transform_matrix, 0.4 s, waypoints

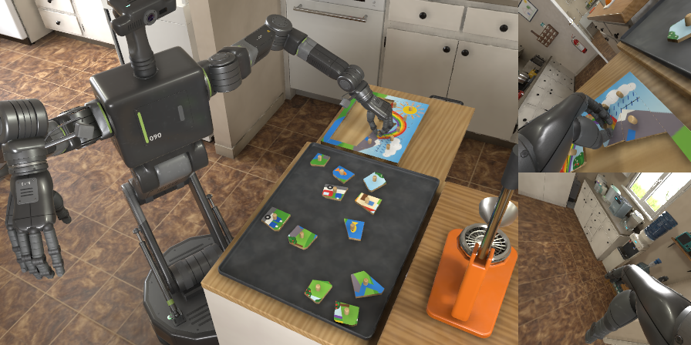R 529 -349 461, 0 0 -100, 92 -39 0, 96, tips 15 -12 123, 21 106 124, 4 106 125, -13 107 122, -28 104 102. L 209 696 5, 2 8 -100, -86 -50 -5, 4, tips 15 -36 125, 24 -55 126, 6 -56 126, -10 -43 58, -21 -41 53. Base. Camera 1195 -278 1102, -66 32 -68, 51 86 -8
right matrix: 0.388 0.921 -0.001 0.529 0.921 -0.388 -0.001 -0.349 -0.001 -0.001 -1.000 0.461; gripper: 0.096; thumb: 0.015 -0.012 0.123; index: 0.021 0.106 0.124; middle: 0.004 0.106 0.125; ring: -0.013 0.107 0.122; little: -0.028 0.104 0.102
left matrix: 0.504 -0.863 0.018 0.209 -0.861 -0.502 0.079 0.696 -0.059 -0.055 -0.997 0.005; gripper: 0.004; thumb: 0.015 -0.036 0.125; index: 0.024 -0.055 0.126; middle: 0.006 -0.056 0.126; ring: -0.010 -0.043 0.058; little: -0.021 -0.041 0.053
base: 0.000 0.000 0.000

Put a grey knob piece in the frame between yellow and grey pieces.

right matrix: 0.388 0.921 -0.003 0.529 0.921 -0.388 0.000 -0.349 -0.001 -0.003 -1.000 0.461
left matrix: 0.505 -0.863 0.020 0.209 -0.862 -0.502 0.069 0.696 -0.050 -0.053 -0.997 0.003; index: 0.024 -0.055 0.125; middle: 0.006 -0.057 0.126; ring: -0.011 -0.043 0.057
